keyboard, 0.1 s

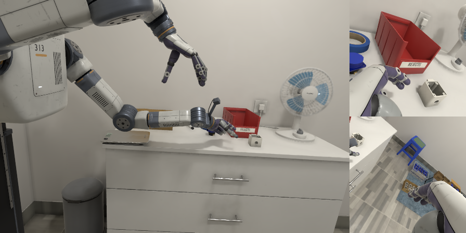R 30 49 678, 0 100 0, 100 0 1, 96, tips 15 -12 123, 21 106 124, 4 106 125, -13 107 122, -28 104 102. L 303 299 964, 86 50 -12, -14 1 -99, 79, tips 15 0 124, 23 -94 125, 7 -94 125, -10 -40 66, -22 -39 60. Camera 371, 2 24 97, 100 -6 0

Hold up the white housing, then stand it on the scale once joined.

L> d14 w10 q1
